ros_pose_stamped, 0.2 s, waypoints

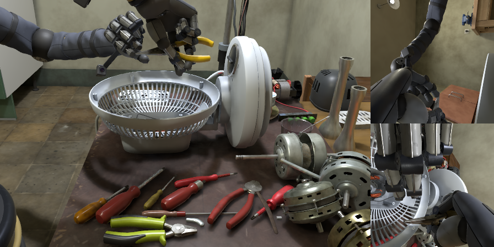R 680 -23 196, 38 -39 -84, 52 84 -15, 0, tips 18 49 120, 27 49 125, 6 50 122, -10 42 54, -22 41 50. L 595 33 202, 56 -81 -18, 50 51 -70, 18, tips 15 -31 124, 24 -63 125, 6 -63 125, -10 -40 67, -21 -39 60. Camera 666 -646 396, 3 89 -45, 100 -2 2
right_pose: {position: {x: 0.6796, y: -0.0230, z: 0.1956}, orientation: {x: 0.242, y: 0.929, z: -0.145, w: 0.241}}
right_gripper: {position: 0.0000}
right_thumb: {thumb_x: 0.0176, thumb_y: 0.0489, thumb_z: 0.1197}
right_index: {index_x: 0.0274, index_y: 0.0489, index_z: 0.1253}
right_middle: {middle_x: 0.0062, middle_y: 0.0504, middle_z: 0.1217}
right_ring: {ring_x: -0.0096, ring_y: 0.0422, ring_z: 0.0544}
right_little: {little_x: -0.0221, little_y: 0.0414, little_z: 0.0504}
left_pose: {position: {x: 0.5952, y: 0.0330, z: 0.2020}, orientation: {x: 0.063, y: 0.766, z: -0.492, w: 0.409}}
left_gripper: {position: 0.0175}
left_thumb: {thumb_x: 0.0151, thumb_y: -0.0308, thumb_z: 0.1240}
left_index: {index_x: 0.0239, index_y: -0.0632, index_z: 0.1251}
left_middle: {middle_x: 0.0062, middle_y: -0.0635, middle_z: 0.1250}
left_ring: {ring_x: -0.0098, ring_y: -0.0401, ring_z: 0.0665}
left_little: {little_x: -0.0212, little_y: -0.0388, little_z: 0.0596}

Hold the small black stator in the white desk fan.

right_pose: {position: {x: 0.6794, y: -0.0229, z: 0.1962}, orientation: {x: 0.243, y: 0.929, z: -0.144, w: 0.241}}
right_thumb: {thumb_x: 0.0256, thumb_y: 0.0721, thumb_z: 0.1058}
right_index: {index_x: 0.0202, index_y: 0.0361, index_z: 0.1199}
right_middle: {middle_x: 0.0043, middle_y: 0.0328, middle_z: 0.1099}
right_ring: {ring_x: -0.0102, ring_y: 0.0426, ring_z: 0.0562}
right_little: {little_x: -0.0217, little_y: 0.0414, little_z: 0.0503}
left_pose: {position: {x: 0.5936, y: 0.0347, z: 0.2048}, orientation: {x: 0.134, y: 0.755, z: -0.465, w: 0.443}}
left_gripper: {position: 0.0177}
left_thumb: {thumb_x: 0.0152, thumb_y: -0.0302, thumb_z: 0.1240}
left_index: {index_x: 0.0240, index_y: -0.0630, index_z: 0.1251}
left_middle: {middle_x: 0.0063, middle_y: -0.0637, middle_z: 0.1250}
left_ring: {ring_x: -0.0099, ring_y: -0.0400, ring_z: 0.0659}
left_little: {little_x: -0.0214, little_y: -0.0393, little_z: 0.0591}
